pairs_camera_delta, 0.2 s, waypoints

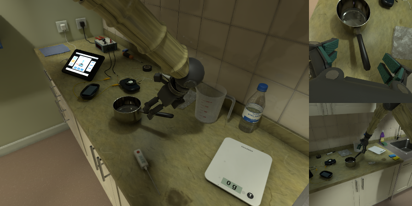R 21 20 734, -34 46 82, 78 -35 51, 112. Camera 570, 1 -80 -60

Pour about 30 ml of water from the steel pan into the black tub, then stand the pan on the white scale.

position x=-7 y=-6 z=+4 rotation rx=+1.5 ry=-1.6 rz=-1.2 grip=+1
